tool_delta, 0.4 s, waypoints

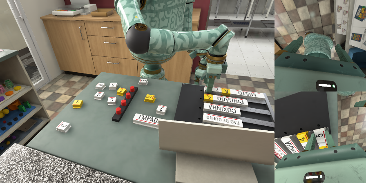R 284 415 585, 1 100 0, 33 0 94, 33. L 352 579 833, 0 100 0, -71 0 -71, 110. Base. Camera 1312, -3 58 81, 100 6 0

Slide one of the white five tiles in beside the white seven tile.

R499500501500500500523 L500500500 B500500500
